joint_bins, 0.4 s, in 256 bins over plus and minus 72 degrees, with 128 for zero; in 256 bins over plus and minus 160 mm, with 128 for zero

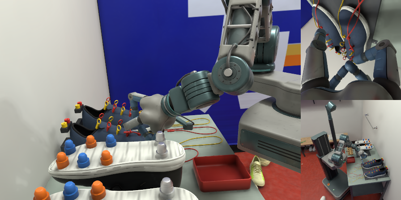R joints 12 -120 45 111 61 19 -10, 395 349 127, 83 14 -55, -11 99 9, 74, tips 0 -99 156, 21 0 124, 0 -6 119, -20 0 125. Torso joints 572. Base. Camera -122 708 433, 72 -60 -34, -66 -75 -7

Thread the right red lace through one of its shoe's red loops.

136 146 115 121 96 136 121 142 128 114 116 128 128 128 128 122 122 128 128 128 128 128 128 128
